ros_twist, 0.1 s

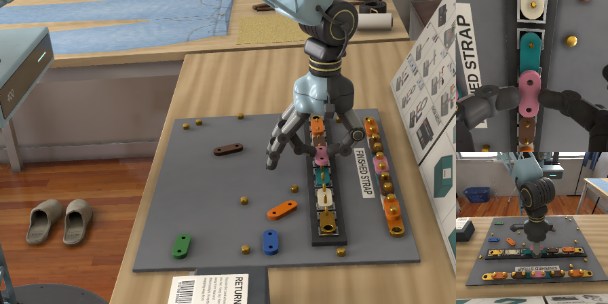R 752 -17 813, -8 0 -100, -100 -1 8, 18, tips 0 -25 158, 30 95 176, 0 17 160, -30 95 176. Camera 714 -1305 1512, -10 88 -47, 99 6 -9

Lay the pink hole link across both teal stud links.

twist: {linear: {x: 0.001, y: 0.002, z: -0.037}, angular: {x: 0.00, y: 0.00, z: 0.00}}
gripper: {position: 0.004}
thumb: {thumb_x: 0.000, thumb_y: 0.000, thumb_z: 0.000}
index: {index_x: 0.000, index_y: 0.000, index_z: 0.000}
middle: {middle_x: 0.000, middle_y: 0.000, middle_z: 0.000}
ring: {ring_x: 0.000, ring_y: 0.000, ring_z: 0.000}
